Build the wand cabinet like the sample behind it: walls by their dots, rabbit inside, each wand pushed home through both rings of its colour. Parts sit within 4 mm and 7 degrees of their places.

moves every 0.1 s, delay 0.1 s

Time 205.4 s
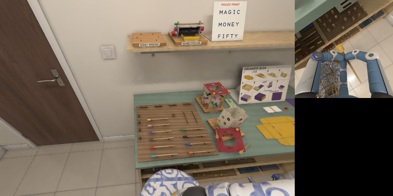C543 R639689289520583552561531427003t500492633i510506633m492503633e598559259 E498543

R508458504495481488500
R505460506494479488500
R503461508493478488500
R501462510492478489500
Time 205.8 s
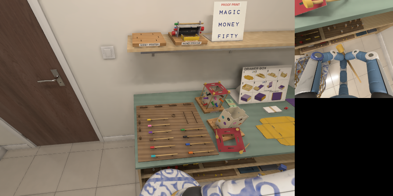C543 R642672291520584551584512447003t500492633i510506633m492503633e587548262 E498543

R499463512492477489500
R496465515491476489500
R495467517491475489500
R493470521491475489500t500503498i495497497m504499497
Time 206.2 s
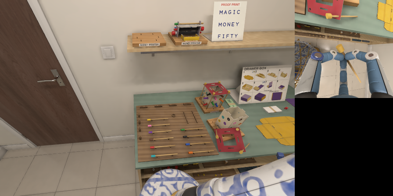C543 R641656296518587546597491479003t500492633i510506633m492503633e574540266 E498543

R491473524491475490500i496497497
R488476527492476491500
R486478529492476492500
R484481530492475493500
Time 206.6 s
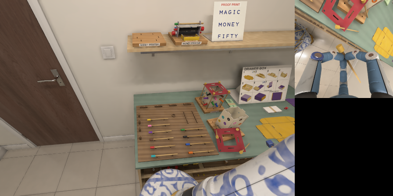C544 R637644307515590541595476518003t500492633i510506633m492503633e565536269 E498543

R482484532493475494500
R480487532493476494500
R478488532493477494500
R475490533494476495500
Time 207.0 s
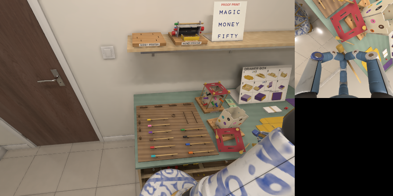C543 R628638320510593535579471554003t500492633i510506633m492503633e559535271 E498543

R475492532494476495500
R474493531493477495500
R472494530493477496500
R470495530493477496500
